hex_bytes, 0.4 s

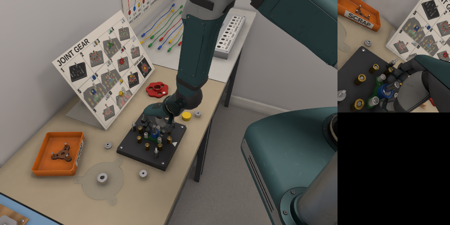R -43 673 572, 0 100 0, -81 0 59, 36, tips 16 21 124, 24 73 126, 7 71 125. Base. Camera 733, 0 72 70, 100 -1 0

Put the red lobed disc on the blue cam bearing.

7528835657F97FC8589E58008108008007EF7FA800800800800800800
